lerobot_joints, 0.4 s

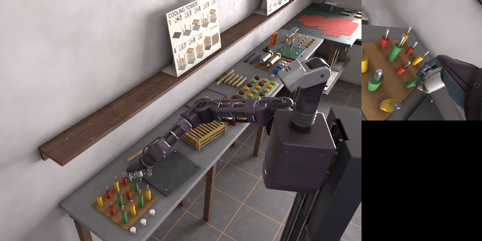R joints 72 25 -99 74 40 -56 78, 616 -94 69, 0 0 -100, 99 -13 0, 12, tips 13 27 104, 20 51 105, 5 51 105, -8 35 47, -18 35 43. Torso joints 745. Base. Camera 308 771 1090, 10 -78 -61, -99 -14 1
{"j1.pos": 72.4, "j2.pos": 25.1, "j3.pos": -99.3, "j4.pos": 74.0, "j5.pos": 39.9, "j6.pos": -56.0, "j7.pos": 78.1, "grip.pos": 14, "thumb_x.pos": 12.5, "thumb_y.pos": 27.0, "thumb_z.pos": 104.0, "index_x.pos": 19.8, "index_y.pos": 51.4, "index_z.pos": 105.0, "middle_x.pos": 5.3, "middle_y.pos": 51.0, "middle_z.pos": 104.7, "ring_x.pos": -8.2, "ring_y.pos": 35.3, "ring_z.pos": 47.3, "little_x.pos": -18.2, "little_y.pos": 35.0, "little_z.pos": 43.0, "t1.pos": 745.2, "forward.pos": 0.0, "left.pos": 0.0, "turn_left.pos": 0.0}

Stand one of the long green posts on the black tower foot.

{"j1.pos": 77.6, "j2.pos": 33.4, "j3.pos": -99.2, "j4.pos": 85.7, "j5.pos": 42.8, "j6.pos": -60.2, "j7.pos": 77.7, "grip.pos": 0, "thumb_x.pos": 13.5, "thumb_y.pos": 37.9, "thumb_z.pos": 101.0, "index_x.pos": 18.8, "index_y.pos": 45.3, "index_z.pos": 103.9, "middle_x.pos": 4.5, "middle_y.pos": 46.0, "middle_z.pos": 102.7, "ring_x.pos": -9.0, "ring_y.pos": 36.0, "ring_z.pos": 46.5, "little_x.pos": -17.8, "little_y.pos": 34.8, "little_z.pos": 43.3, "t1.pos": 745.4, "forward.pos": -0.1, "left.pos": 0.0, "turn_left.pos": 0.0}
